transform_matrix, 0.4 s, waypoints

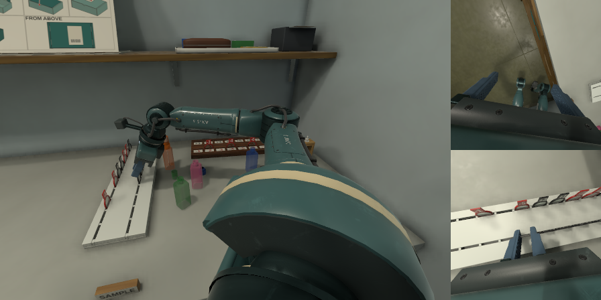R 512 -427 62, 49 18 -85, 58 -80 16, 19. L 520 169 247, 0 0 -100, 0 -100 0, 110. Base. Head -67 29. Camera 65 -84 408, 34 -80 -49, -92 -39 0
right matrix: 0.648 0.584 0.489 0.512 0.578 -0.795 0.184 -0.427 0.497 0.163 -0.853 0.062; gripper: 0.019
left matrix: 1.000 0.001 0.001 0.520 0.001 -1.000 -0.001 0.169 0.001 0.001 -1.000 0.247; gripper: 0.110
base: 0.000 0.000 0.000
head: -1.166 0.509

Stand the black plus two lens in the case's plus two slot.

right matrix: 0.648 0.584 0.489 0.501 0.577 -0.796 0.184 -0.431 0.496 0.163 -0.853 0.095; gripper: 0.016
head: -1.158 0.508
